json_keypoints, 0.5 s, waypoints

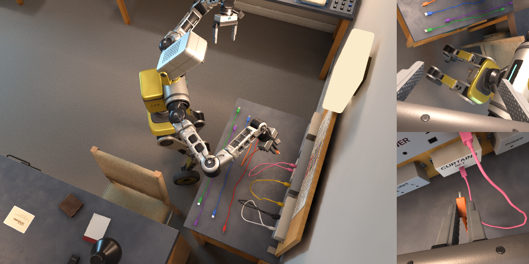R 489 -415 220, 40 -31 -86, -65 -75 -3, 12. L 337 130 464, -20 -53 -82, -84 -34 43, 110. Base. Camera 133 -1011 1823, 0 43 -90, 98 -15 -8
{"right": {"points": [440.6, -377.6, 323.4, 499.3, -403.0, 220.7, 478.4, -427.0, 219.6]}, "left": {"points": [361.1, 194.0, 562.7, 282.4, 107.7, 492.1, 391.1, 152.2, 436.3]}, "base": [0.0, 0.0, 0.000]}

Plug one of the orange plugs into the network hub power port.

{"right": {"points": [527.3, -375.1, 328.5, 583.7, -397.8, 224.6, 573.3, -414.8, 224.6]}, "left": {"points": [361.2, 193.9, 562.9, 282.5, 107.6, 492.4, 391.1, 152.1, 436.5]}, "base": [0.1, -0.1, 0.000]}
